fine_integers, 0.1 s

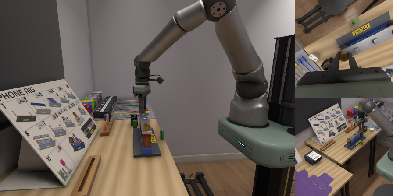R 501 -109 917, 0 0 -100, 39 92 0, 27. Base. Camera 548 654 1129, -9 -98 -20, -100 9 -1
50050,-10860,91715,6236,30766,-50,2684,0,0,0

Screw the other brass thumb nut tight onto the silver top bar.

50047,-10875,91719,6906,30623,-51,3684,2,8,0
